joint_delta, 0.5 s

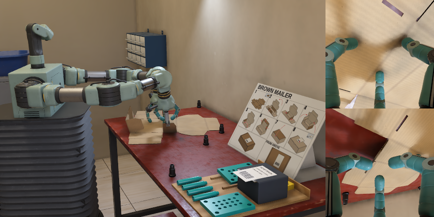R joints 92 18 -87 66 -107 90 110, 628 -37 65, 9 34 -94, -1 94 34, 31, tips 0 -22 130, 21 12 133, -21 12 132. L joints 83 26 -77 76 -139 121 68, 584 155 17, 0 -1 -100, 50 87 -1, 82, tips 0 50 147, 42 -25 147, -42 -24 147. Torso joints 181. Base. Camera 627 -1773 604, -1 96 -26, 100 1 -3

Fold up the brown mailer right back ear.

R522378471408479521527501t500499503i500500500m500500500 L485499497502492487505498t500499500i497506500m499496501 B500500500
